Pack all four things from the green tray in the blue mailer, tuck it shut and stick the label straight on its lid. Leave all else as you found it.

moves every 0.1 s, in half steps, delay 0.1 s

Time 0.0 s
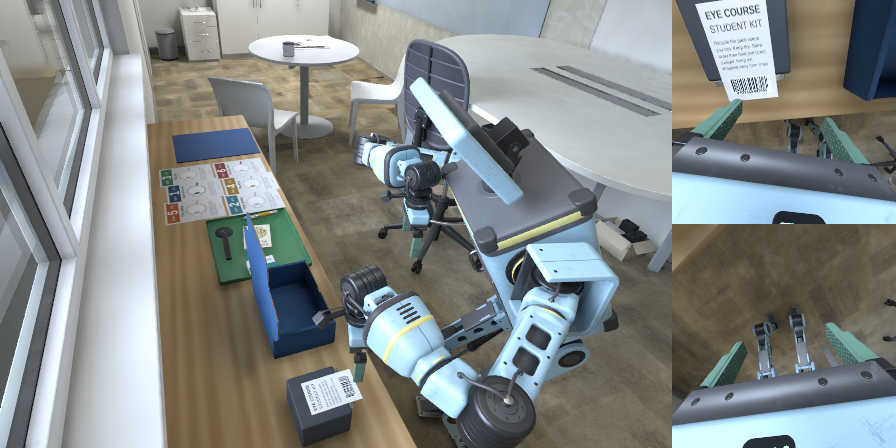C536 R560687486500600500495500600110e531650555 L519701397500600500496500600110e568655339

hold
B501498503
B504493509
B508487518
B512480527
B515475534
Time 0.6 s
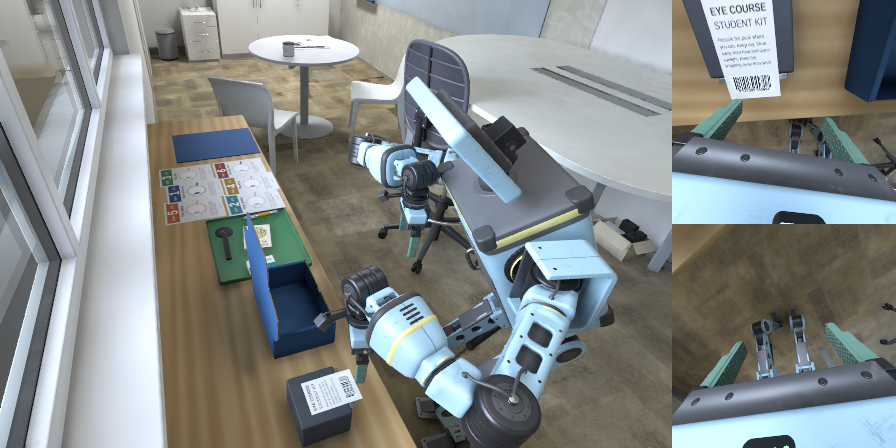C536 R558687486500600500492500600110e527650555 L520701397500600500493500600110e570655340

B517471539
B519468543
B520467545
B519468544
B518470541
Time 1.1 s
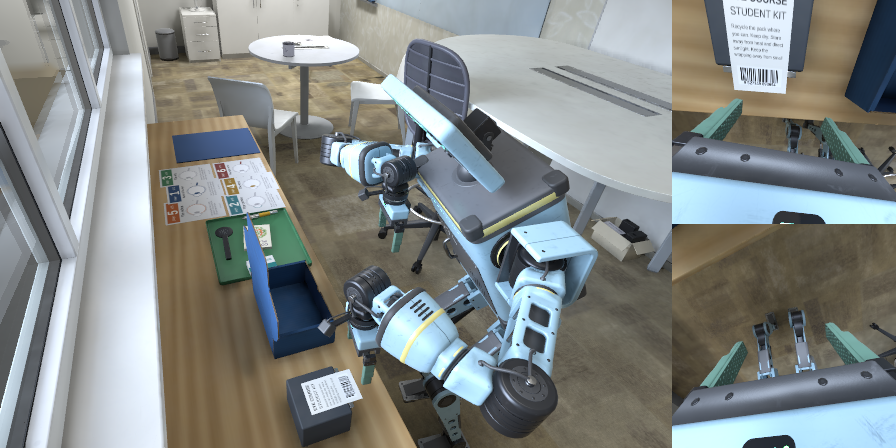C536 R543687490500600500475500597110e504650553 L521701396500600500476500597110e579655347

B516473537
B514478532
B511483524
B507489515
B502495507
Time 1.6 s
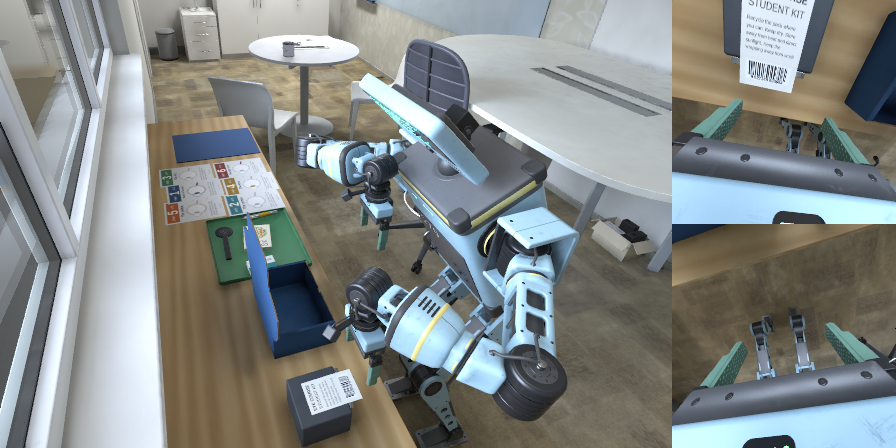C536 R533687491500600500464500593110e485650548 L522701395500600500465501593110e586655354

hold
hold
hold
hold
hold
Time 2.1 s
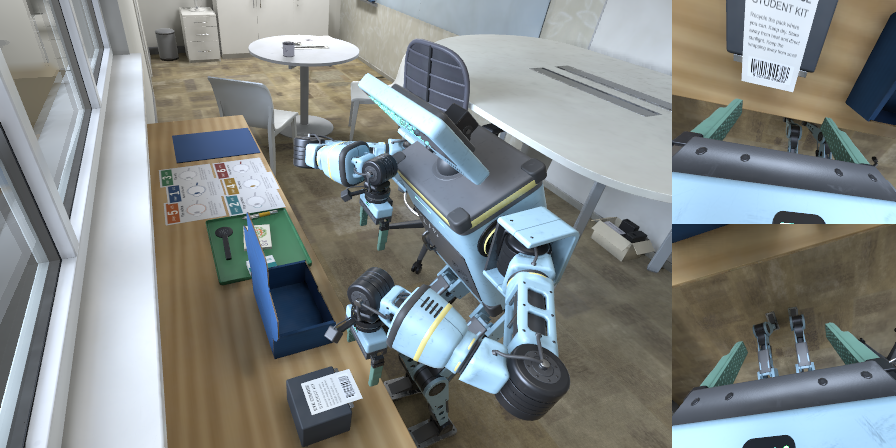C536 R533687491500600500463500593110e484650548 L523701395500600500464500593110e587655355

hold
R481506507500492500500e499496526
R459512517500484500500e501484555
R437518528500476500500e505480581
R422522533500468500500e507500591
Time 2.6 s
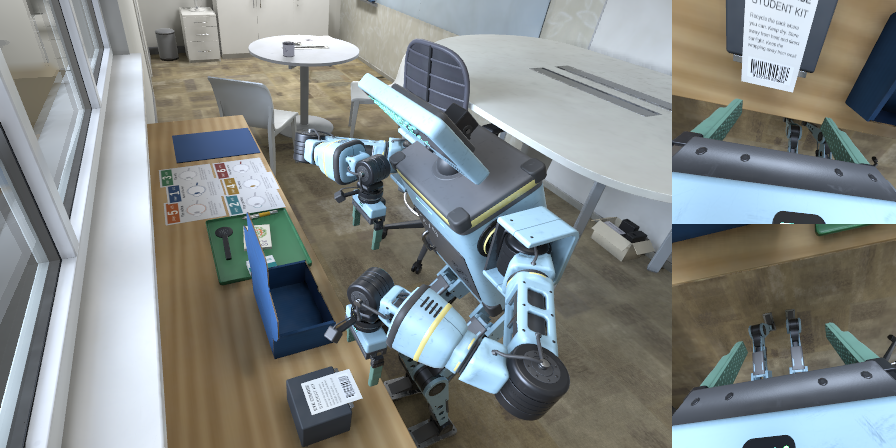C536 R529689493500600500458500591110e484649554 L523701395500600500464500593110e587655355

R415526536500464500500e511522586
R413526537500464500500
R413526537502464501500
R414526536501464503500
R415526536499464502500
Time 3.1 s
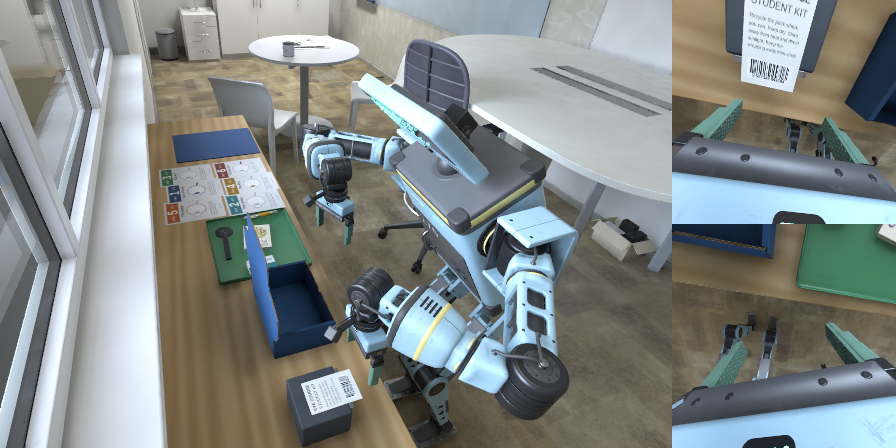C536 R503696504501600500428500570110e487653576 L523701395500600500464500593110e587655355

R415526536500464500500
R414524536500464500500
R414524536502464501500
R415526536501464503500
R415526536499464502500e511502520
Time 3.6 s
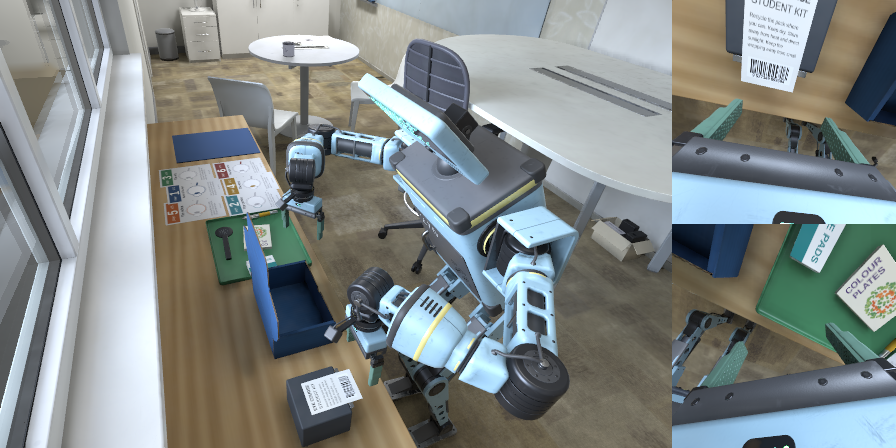C536 R479703514501600501409500542110e492658588 L523701395500600500464500593110e587655355

R415526536500464500500
R414524536500464500500
R414526534500464500500
R414526534499464502500
R417526533499464502500
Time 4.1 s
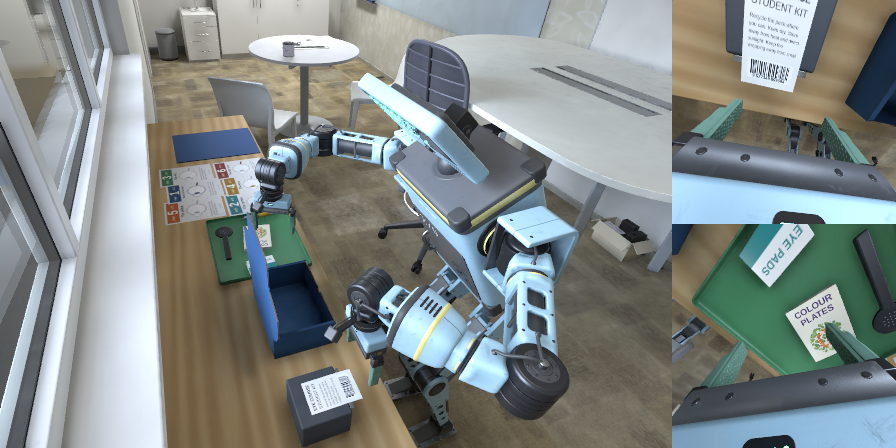C536 R456711524501600500400501509110e493660591 L523701395500600500464500593110e587655355

R422524531499466502500
R438518525501474503500
R458512516502482501500
R480504506
R496500500499498502500
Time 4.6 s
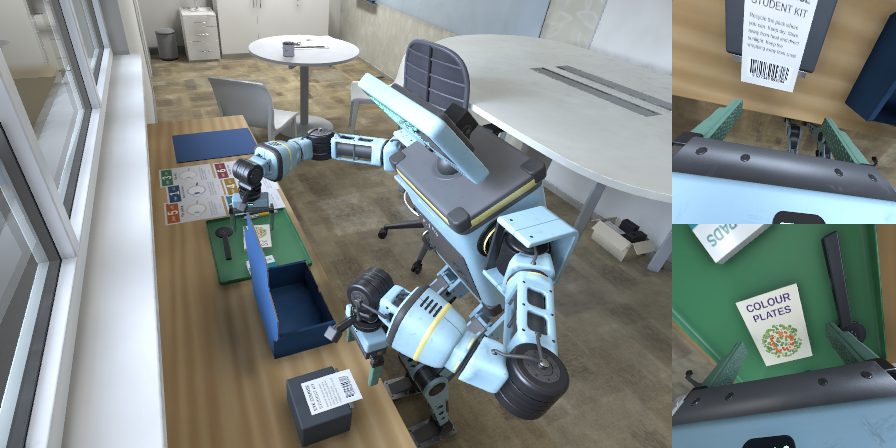C536 R439716531501600501401501485110e491662587 L523701395500600500464500593110e587655355

hold
R500500500
R500502500
R507514503500496500500
R515526505500492500500
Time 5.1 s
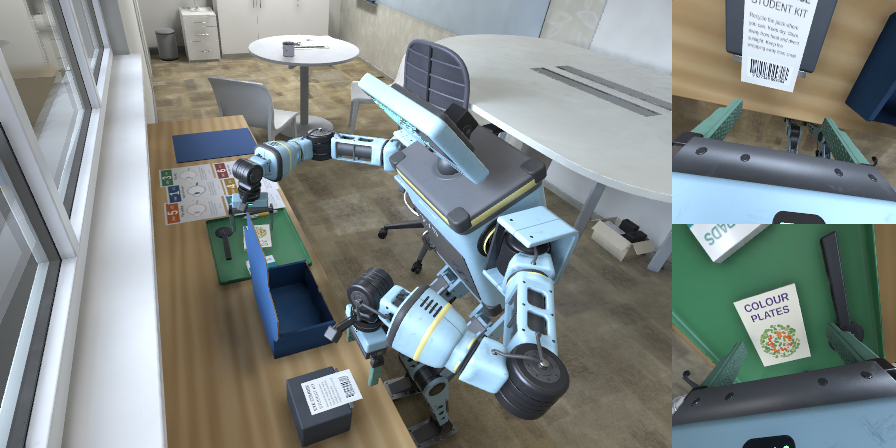C536 R439716531500600500401500484110e491662587 L523701395500600500464500593110e587655355

R514536504500494500500e506506511
R510542502500496500500
R505536502
R502526501
hold
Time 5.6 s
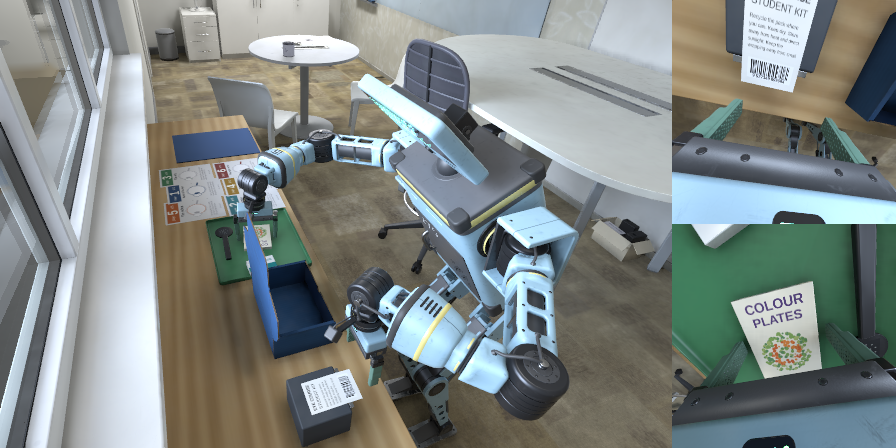C536 R442726532500600500402500480110e493664589 L523701395500600500464500593110e587655355

hold
hold
R501504498500500500475
R501502498
hold
R500498500
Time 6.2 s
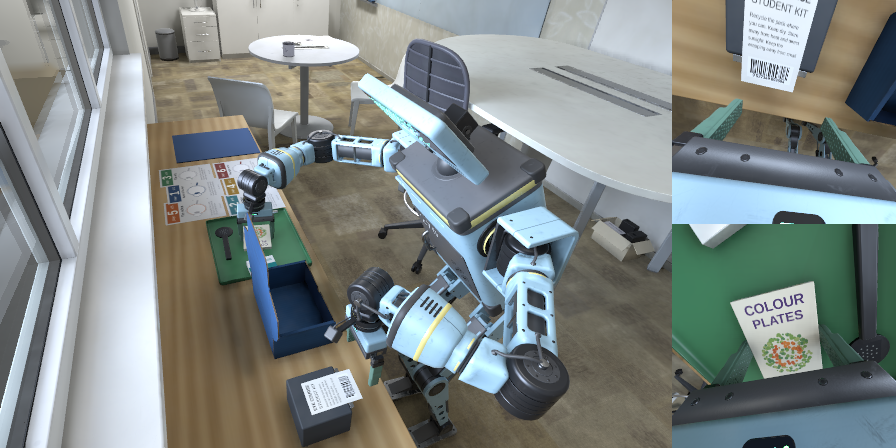C536 R442726532500600500402500480090e493665589 L523701395500600500464500593110e587655355

R500478500
R502456496500502500493
R514442478500510500500
R528442458500520500500
R541454439500528500500
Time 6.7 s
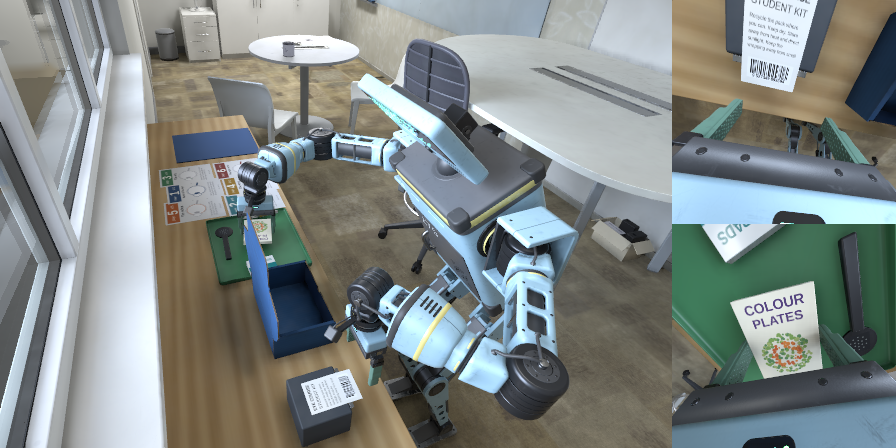C536 R444716528500600500401500485090e492662589 L523701395500600500464500593110e587655355

R550466428500532500500e486486472
R554472425500534500500e483486464
R552472425500536500500
R552474425500536500500
R553474423498536499500
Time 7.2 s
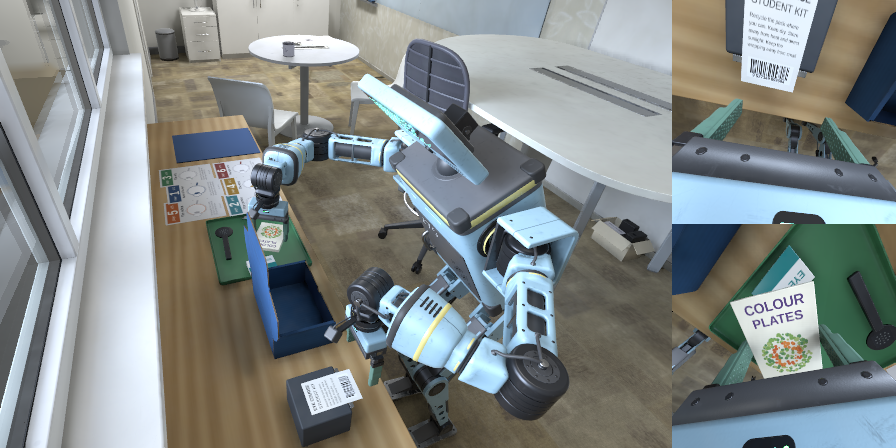C536 R457707509500600501401499517090e488659580 L523701395500600500464501593110e587656355

R553476423498536499500
R548476423500536500500e485488436
R543480420500536500500e487486432
R537486418500536500500e489490427
R531490413498536499500e493496422
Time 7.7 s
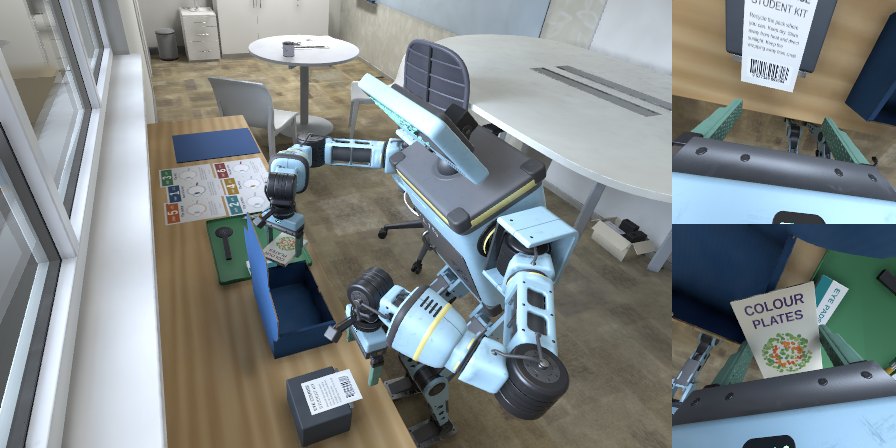C536 R471701487500600500413499549090e484657564 L523701395500600500464501593110e587655355

R523494410498536499500e498496418
R518498407500536500500
R514500405500536500500
R514500405499536502500
R513502407499536502500
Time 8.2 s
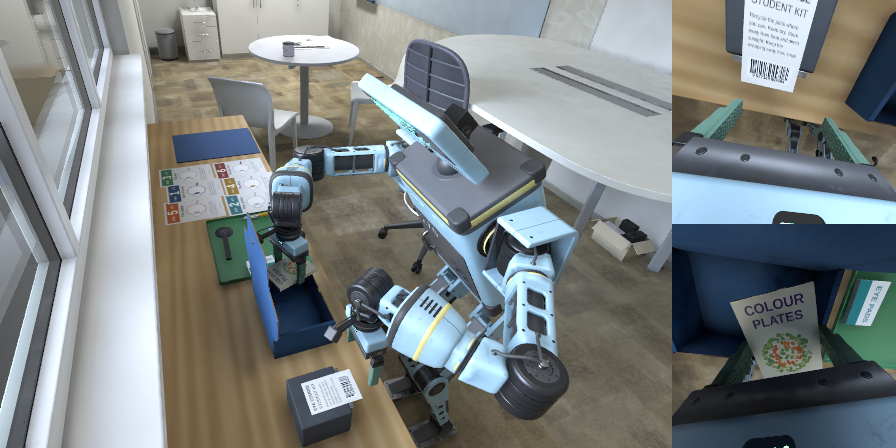C536 R476700462500600501435500576090e484656540 L523701395500600500464501593110e587655355

R513502407500536500500
R514502412498534499500e531490413
R510500430497526501500
R505500454499516502500
R503500479499508502500
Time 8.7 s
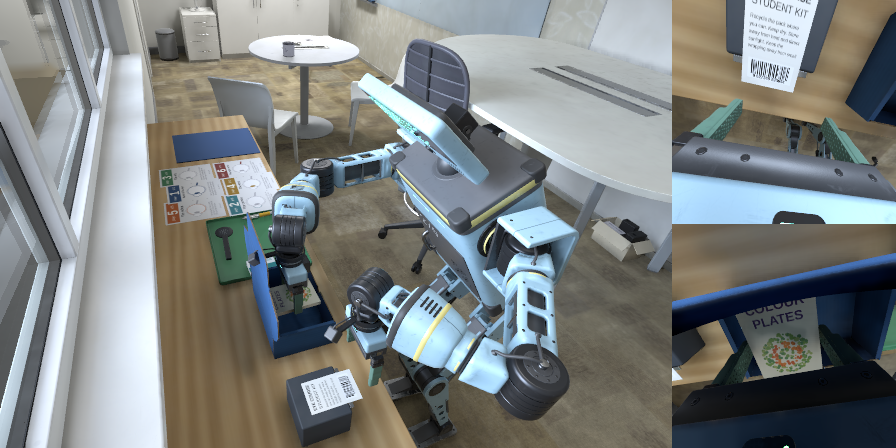C536 R480701439500600500461500592090e492654516 L523701395500600500464500593110e587655355

R501500494
hold
hold
R507520503
R513544506
R509566504
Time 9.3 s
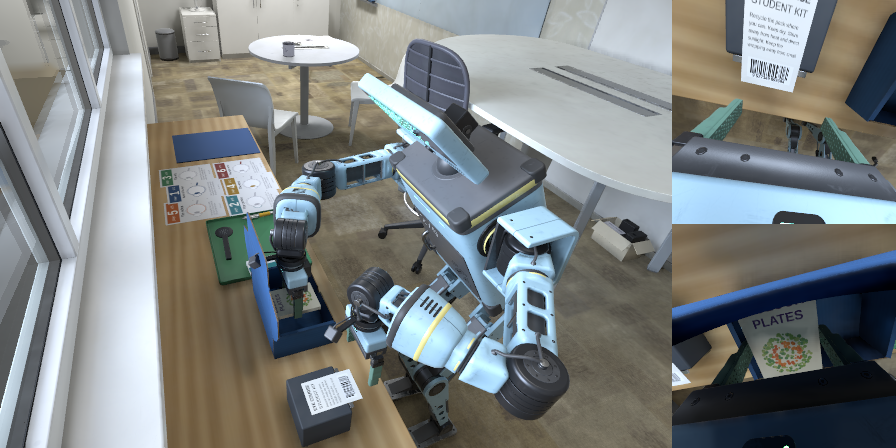C536 R480703438499600500463500593090e493655513 L523701395500600500464500593110e587655355

R502576501
R500574500
R500562500e503524499
R500546500e503518499
R500530500e503516499
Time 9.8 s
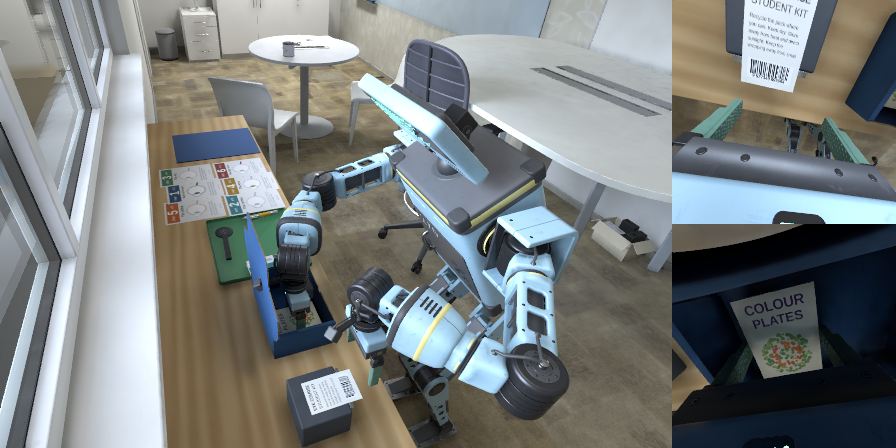C536 R482720438500600500463500593090e493665514 L523701395500600500464500593110e587655355

R500516500
R499504502500502500500
hold
hold
R500500500500500500510
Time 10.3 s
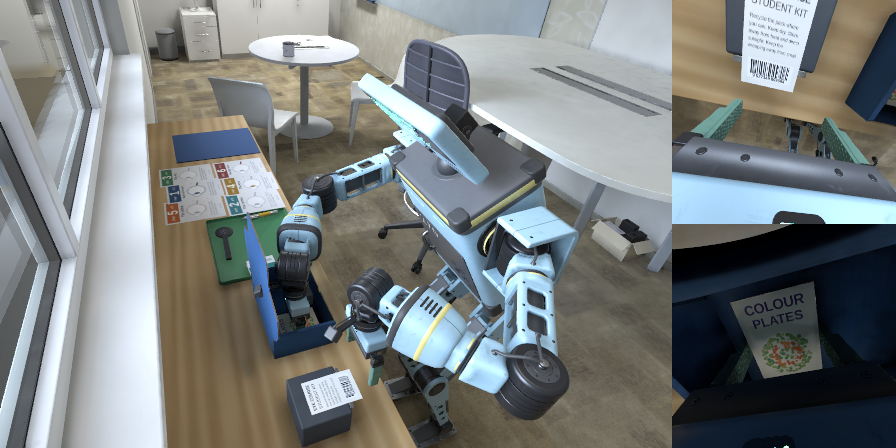C536 R482726438500600500463500593090e494667514 L523701395500600500464500593110e587655355

R500500500500500500506
hold
hold
R500496500
R500478500
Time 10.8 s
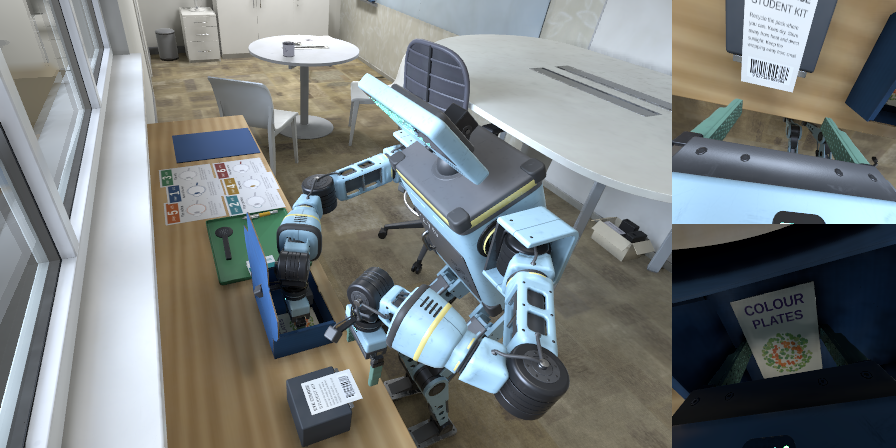C536 R482726438500600500463500593096e494668514 L523701395500600500464500593110e587655355

R500456500
R500428500
R500410500
R495408511e491448509
R487418529e486452522
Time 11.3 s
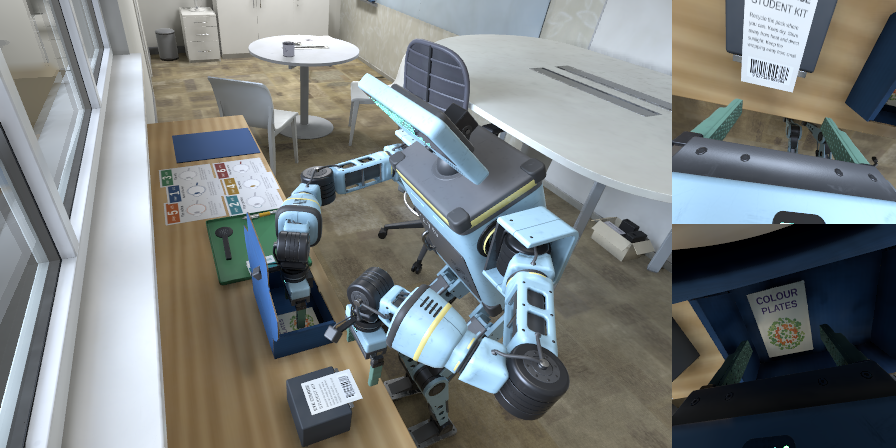C536 R481709438500600500463500593096e493661514 L523701395500600500464500593110e587655355

R473448556500498500500e477474551
R461478581e470494576
R456494592e471502583
R456494592e477500584
R457492590
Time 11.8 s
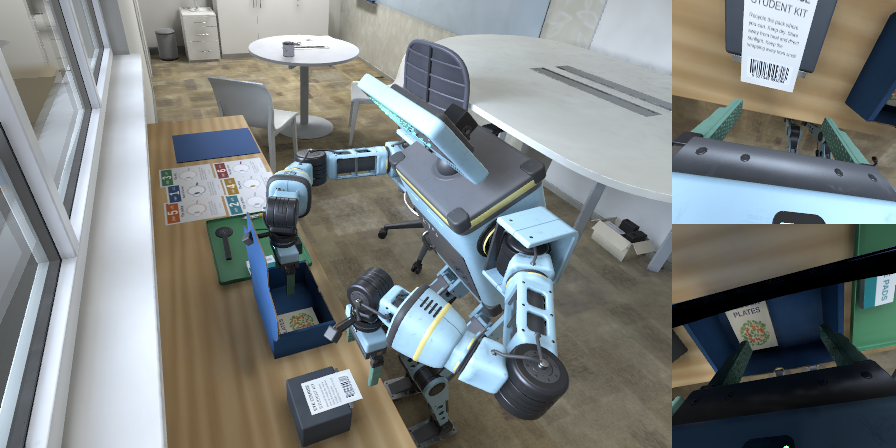C536 R472699458500600500462500593096e486654530 L523701395500600500464500593110e587655355

R457494590
R457498590
R457504590
R459520587500498500500e501504575
R463538582
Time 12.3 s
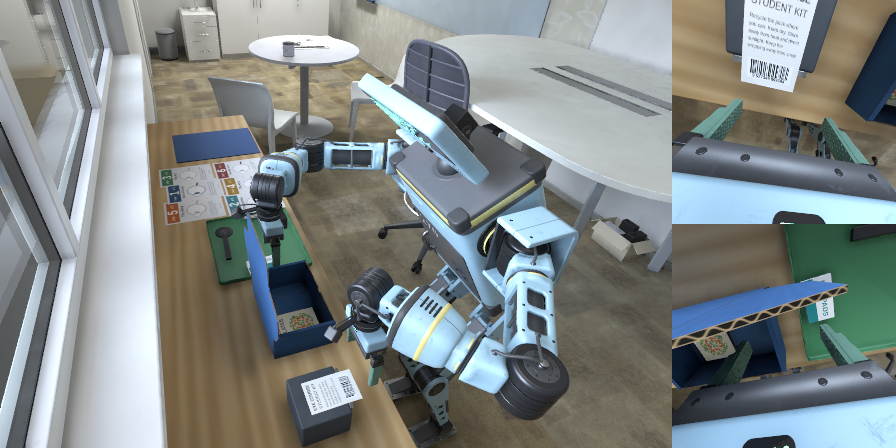C536 R460698483500600499462500593096e483656553 L523701395500600500464500593110e587655355

R470556572
R475566559
R481556542503500499500
R488538526
R496520514
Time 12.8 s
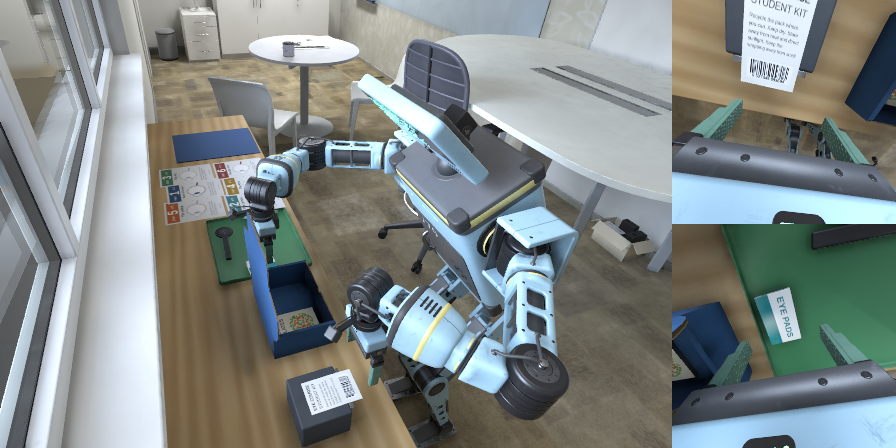C536 R453713499500600500461500592096e485662568 L523701395500600500464500593110e587656355

hold
R500500500
hold
R498502499500500500479
R487510505500498500500
R477518512500494500500
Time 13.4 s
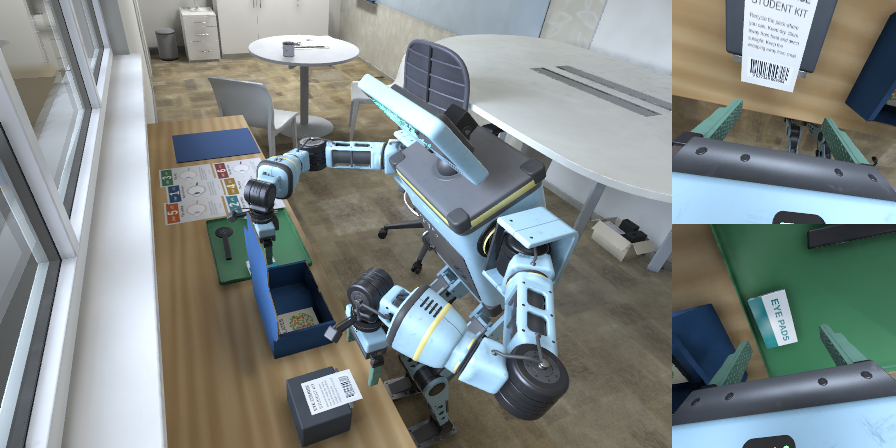C536 R453715500500600500461500592088e486663569 L523701395500600500464500593110e587655355

R477524512500494500500
R482526510500496500500
R489524504
R495520502
R500512500
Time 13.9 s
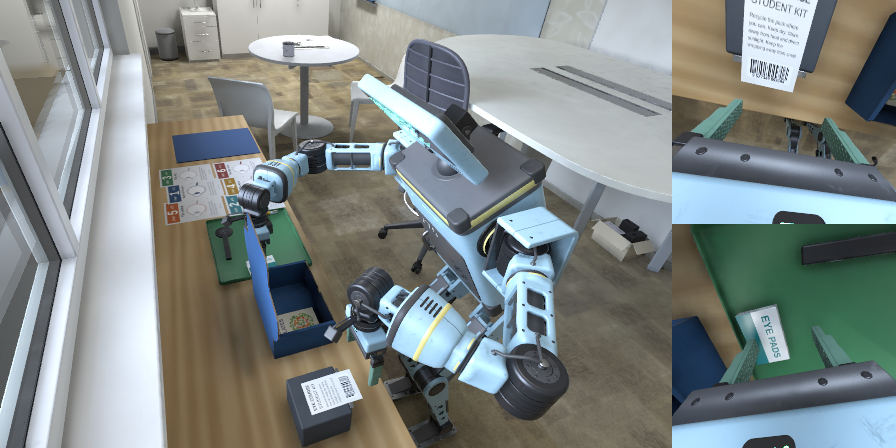C536 R448721502500600500458500591075e486665569 L523701395500600500464500593110e587656355

hold
hold
R498504504
R497504507
R494504513
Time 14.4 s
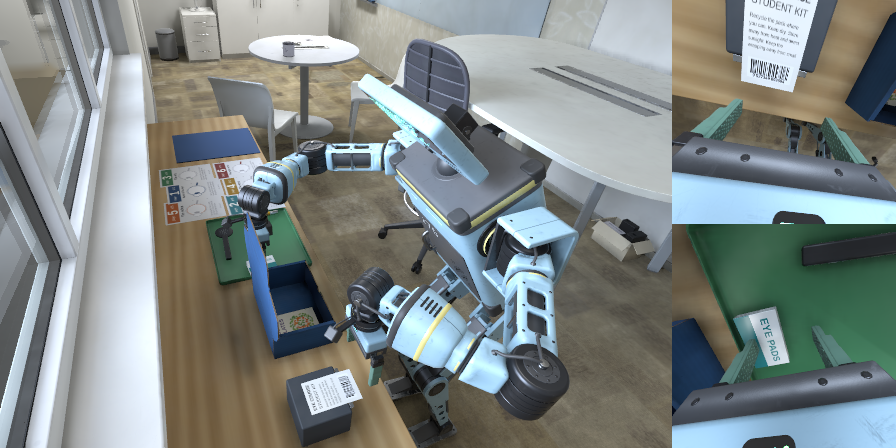C536 R448722503500600500458500591075e486666569 L523701395500600500464500593110e587655355

R494504517
R494504517
R493502515
R496492509
R501482503
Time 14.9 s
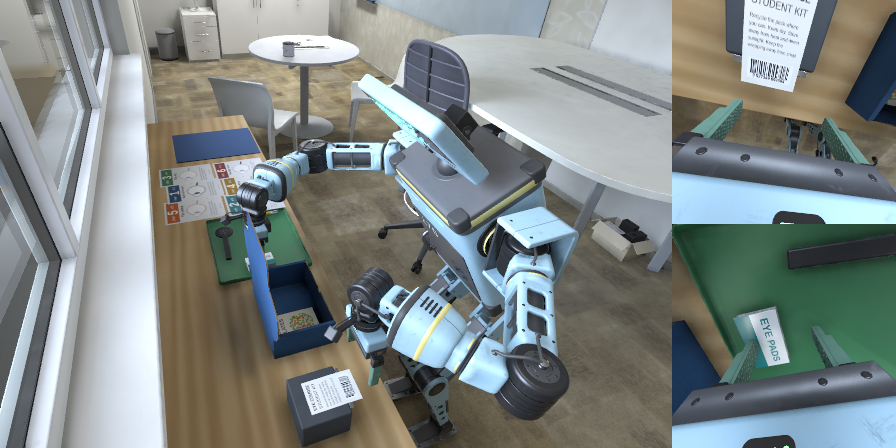C536 R446722506500600500458500591075e487666572 L523701395500600500464500593110e587656355

R516478490e499484502
R531482481
R534484478
R531486481
R518492489
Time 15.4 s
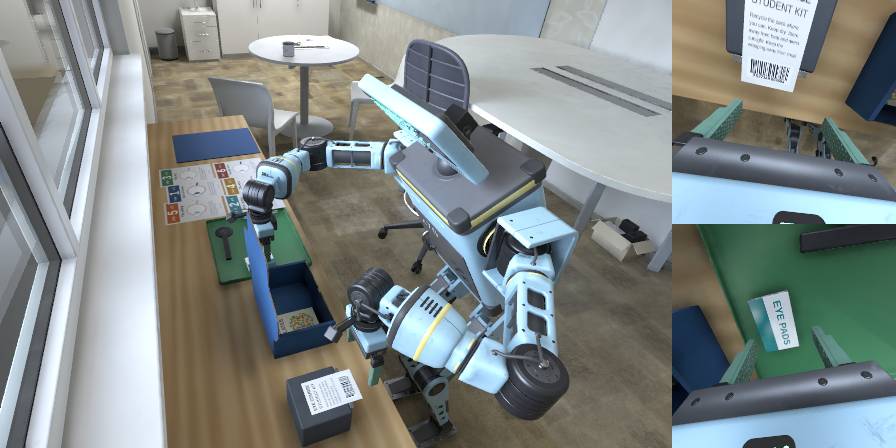C536 R452717503500600500458500591075e486663571 L523701395500600500464500593110e587655355

hold
hold
hold
R499522502500500500503
R499544502
R499546502
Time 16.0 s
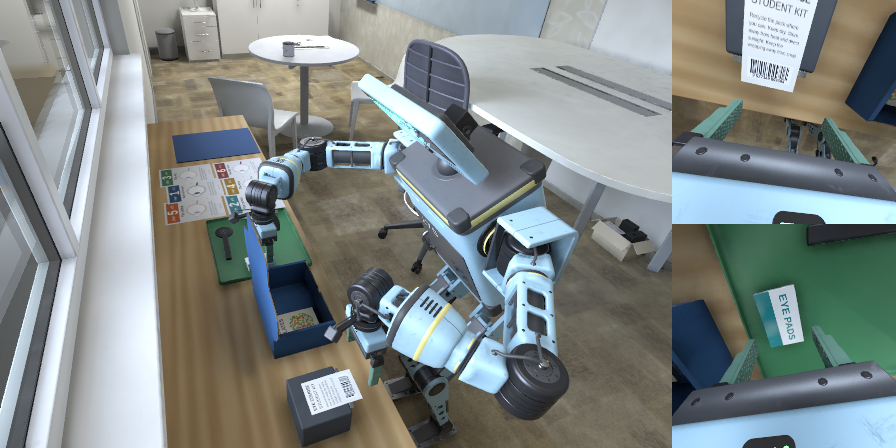C536 R454718502500600500458500591077e486664571 L523701395500600500464500593110e587655355

R499534502
R500518500
hold
hold
hold
R500500500500500500472
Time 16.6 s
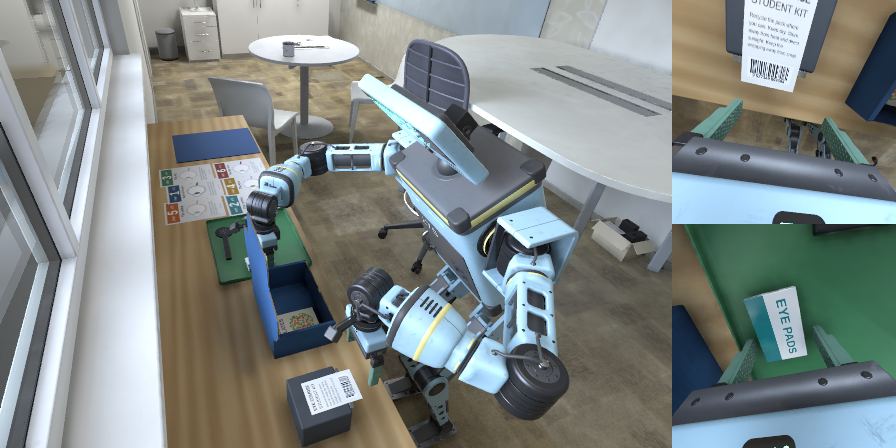C536 R454726502500600500458500591078e487668571 L523701395500600500464500593110e587655355

hold
hold
hold
hold
hold
R500490500500500500494
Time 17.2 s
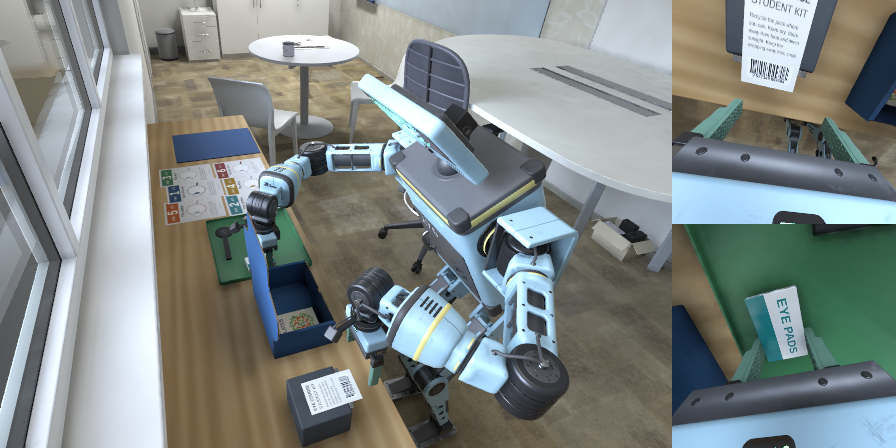C536 R454726502500600500458500591054e487668571 L523701395500600500464500593110e587655355

R500470500
R509448495
R523434484e496468498
R541432472500502500500e493464490
R558442460
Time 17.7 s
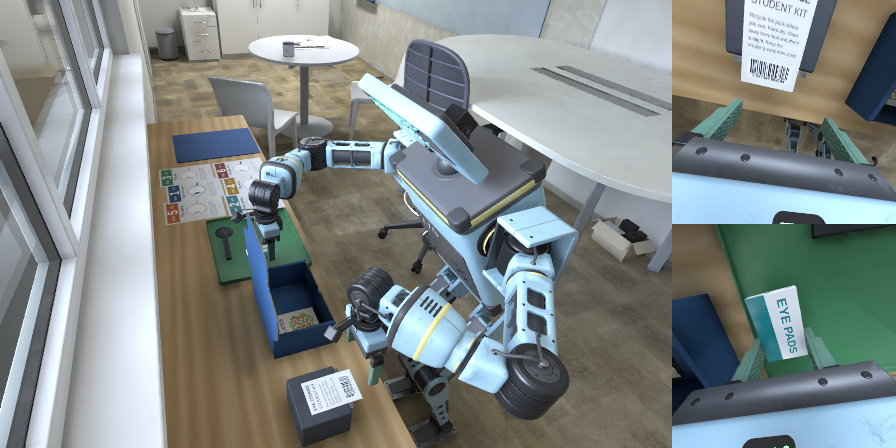C536 R457713500500600500458500591053e486663571 L523701395500600500464500593110e587655355

R562452451500504500500
R556456440
R544464428501502498500
R529476417501502498500
R510488410500504500500
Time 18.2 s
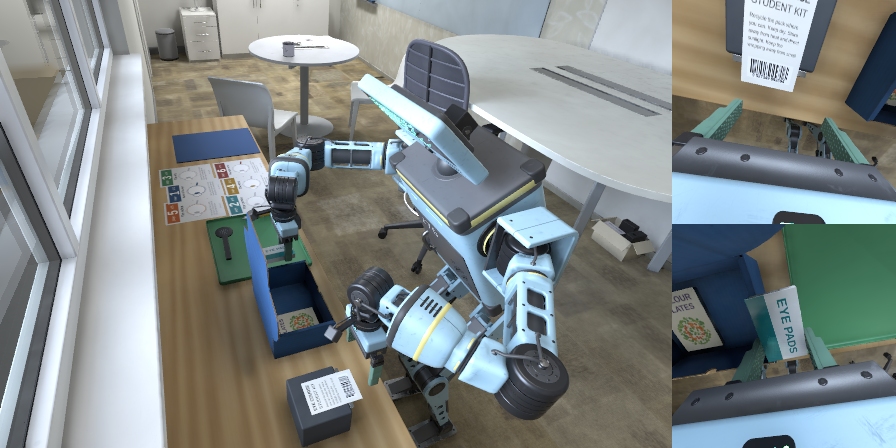C536 R471701483500600501461500592053e484658560 L523701395500600500464501593110e587655355

R495498410e502490413
R488502424e505490426
R490504445497502501500e506496448
R494502469
R499500488
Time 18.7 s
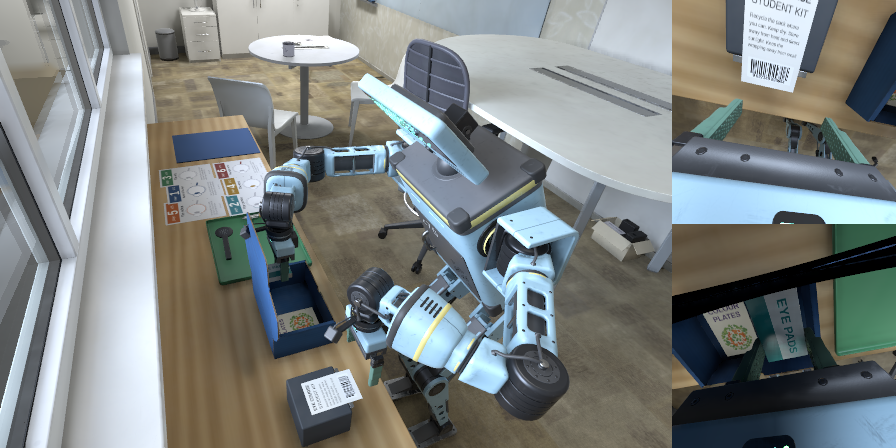C536 R470701464500600500463500593053e484656539 L523701395500600500464500593110e587655355

R498500499500500500500
hold
R500500500
R502512501
R502534501
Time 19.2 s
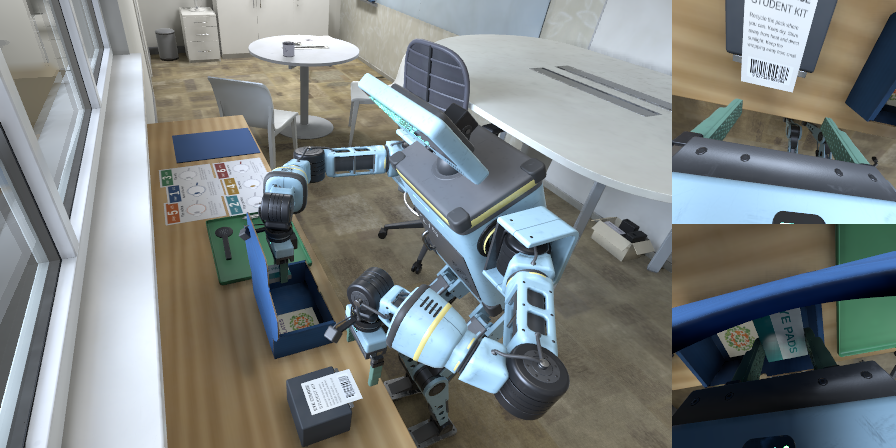C536 R470701463500600500463500593053e485656538 L523701395500600500464500593110e587655355

R499556502
R499574502
R500576500
R500568500
R500552500e503520499
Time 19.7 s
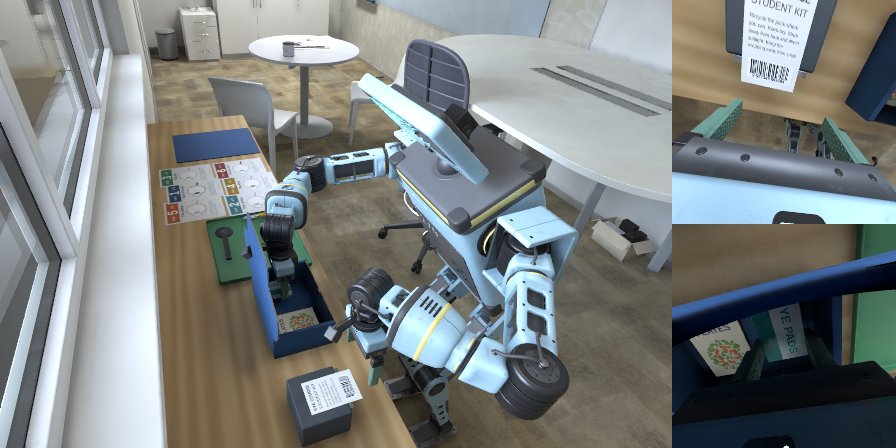C536 R470717463500600500463500593053e485664538 L523701395500600500464500593110e587655355

R500538500
R500522500
R500510500
hold
hold
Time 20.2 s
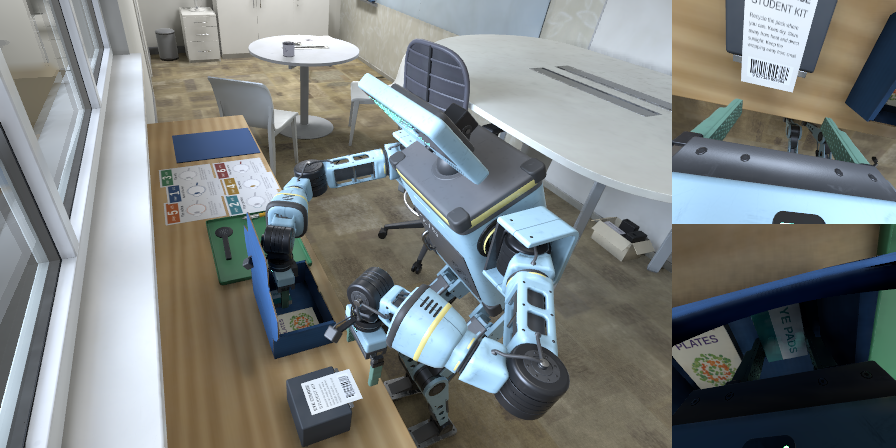C536 R470726463500600500463500593053e486668538 L523701395500600500464500593110e587655355

R500500500500500500510
R500500500500500500506
hold
hold
R500496500
R500476500
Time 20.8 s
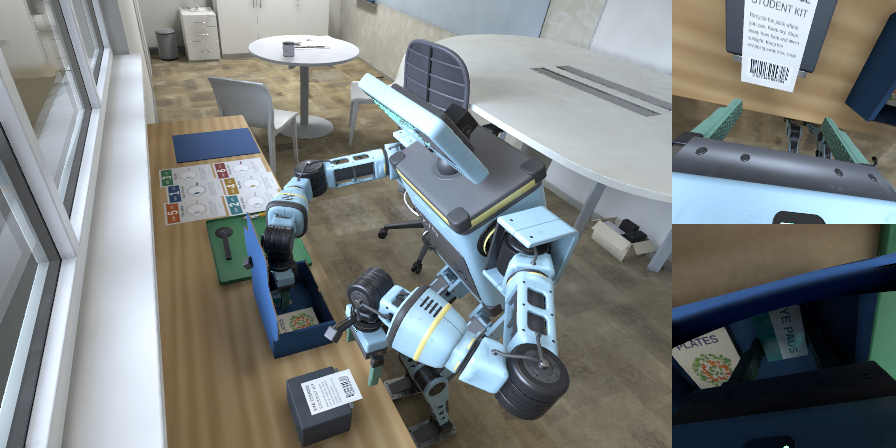C536 R470726463500600500463500593059e486668538 L523701395500600500464500593110e587655355

R500450500
R500422500
R500406504
R496414524e493452521
R488436550
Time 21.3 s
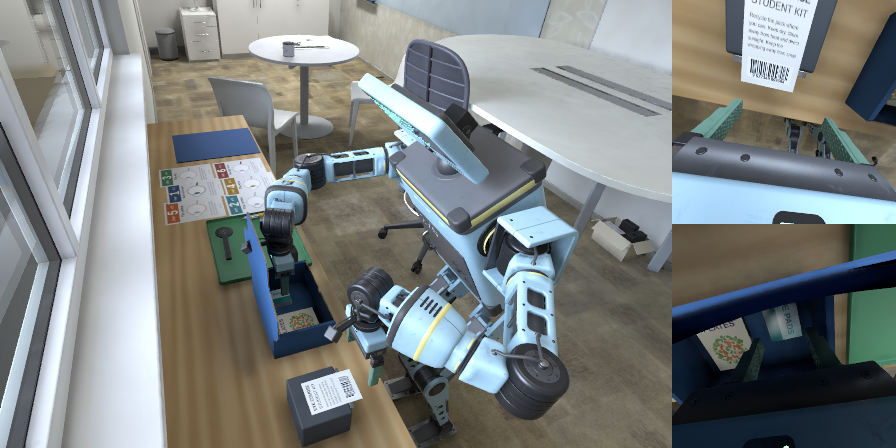C536 R470710463500600500463500593059e485661539 L523701395500600500464500593110e587655355

R481472577500498500500
R477502595
R477514604501498498500
R476516606e508504594
R475516603500498500500
